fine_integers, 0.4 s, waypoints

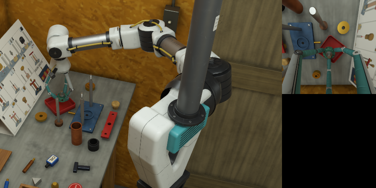R 677 -208 886, -1 0 -100, 100 -5 -1, 39, tips 0 -26 198, 23 13 199, -22 13 199. Base. Camera -365 636 2078, 45 -60 -66, -76 -65 8
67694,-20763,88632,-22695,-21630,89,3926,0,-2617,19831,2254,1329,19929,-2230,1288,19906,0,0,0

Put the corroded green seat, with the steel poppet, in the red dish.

68962,-20462,87670,-23432,-20910,63,2466,0,-1117,19393,72,4,19152,-163,75,19172,3,2,2
